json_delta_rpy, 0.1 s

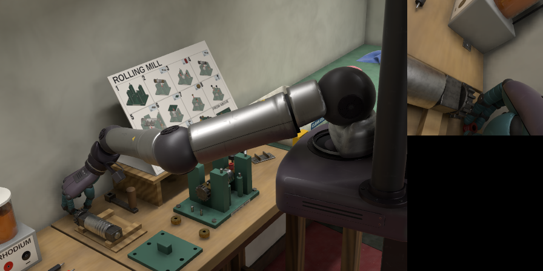R 754 88 23, 22 -14 -97, 52 86 0, 6, tips 15 35 125, 24 56 125, 6 57 125, -10 41 60, -21 41 54. Camera -195 950 798, 48 -77 -42, -86 -50 -6

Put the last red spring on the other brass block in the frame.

{"arm": {"position": {"x": -0.7, "y": 0.2, "z": 4.0}, "grip": 0.00}}
